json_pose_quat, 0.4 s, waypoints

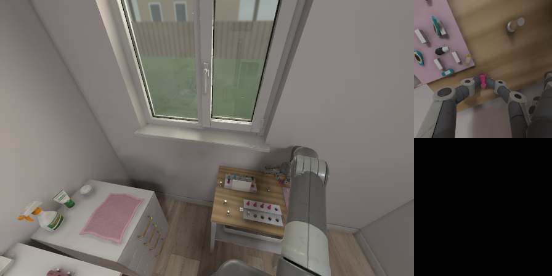R 773 -110 35, 2 6 -100, 28 96 6, 9, tips 0 -18 176, 30 124 157, 0 15 179, -30 123 159. Base. Camera 21 187 891, 74 28 -62, 35 -94 0
{"arm": {"position": [0.773, -0.110, 0.035], "rotation": [0.005, 0.140, 0.990, 0.031], "gripper": 0.009, "thumb": [0.000, -0.018, 0.176], "index": [0.030, 0.124, 0.157], "middle": [0.000, 0.015, 0.179], "ring": [-0.030, 0.123, 0.159]}, "base": [0.000, 0.000, 0.000]}

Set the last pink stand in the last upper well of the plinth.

{"arm": {"position": [0.772, -0.110, 0.045], "gripper": 0.000, "thumb": [0.000, -0.006, 0.170], "index": [0.030, 0.114, 0.165], "middle": [0.000, -0.006, 0.168], "ring": [-0.030, 0.112, 0.167]}}
